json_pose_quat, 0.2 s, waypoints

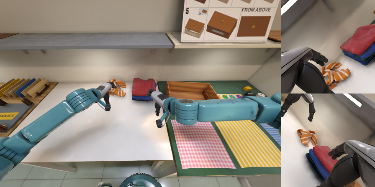R 474 -69 930, 31 14 -94, 86 39 34, 96, tips 15 -12 123, 21 106 124, 4 107 125. L 537 169 931, 34 -6 -94, -92 16 -34, 96, tips 15 12 123, 21 -106 124, 4 -106 125. Base. Head 0 46. Camera 159 -3 1337, 70 0 -72, 0 -100 0
{"right": {"position": [0.474, -0.069, 0.930], "rotation": [0.094, 0.534, 0.828, 0.145], "gripper": 0.096, "thumb": [0.015, -0.012, 0.123], "index": [0.021, 0.106, 0.124], "middle": [0.004, 0.107, 0.125]}, "left": {"position": [0.537, 0.169, 0.931], "rotation": [0.112, -0.633, 0.754, -0.134], "gripper": 0.096, "thumb": [0.015, 0.012, 0.123], "index": [0.021, -0.106, 0.124], "middle": [0.004, -0.106, 0.125]}, "base": [0.000, 0.000, 0.000], "head": [-0.001, 0.799]}

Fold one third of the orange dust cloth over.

{"right": {"position": [0.474, -0.066, 0.930], "rotation": [0.095, 0.538, 0.824, 0.147], "thumb": [0.016, -0.011, 0.123]}, "left": {"position": [0.538, 0.171, 0.930], "rotation": [0.114, -0.632, 0.754, -0.137], "middle": [0.004, -0.107, 0.125]}, "base": [0.015, 0.096, 0.000], "head": [-0.001, 0.796]}
